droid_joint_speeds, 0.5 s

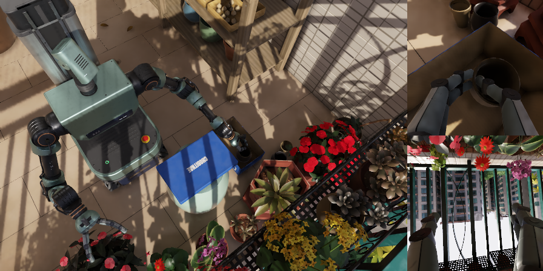R joints 16 24 137 22 -80 -77, 572 -250 524, 92 14 -37, -15 99 1, 126, tips 0 -75 146, 12 74 147, -12 74 147. L joints -7 39 79 7 -45 145, 468 603 96, 46 45 -76, 70 -71 0, 2, tips 0 9 145, 12 -9 147, -12 -11 146. Torso joints 86. Camera 827 -22 1633, -33 27 -90, 59 81 3

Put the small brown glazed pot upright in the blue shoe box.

[0.00, 0.00, 0.00, 0.00, 0.00, 0.00, 0.00, 0.000, 0.000, 0.000, 0.000, 0.000, 0.000, 0.000, 0.000, 0.000, 0.00, 0.00, 0.00, 0.00, 0.00, 0.00, 0.81, 0.000, 0.037, 0.003, 0.000, -0.035, 0.001, 0.000, -0.037, 0.002, 0.000]
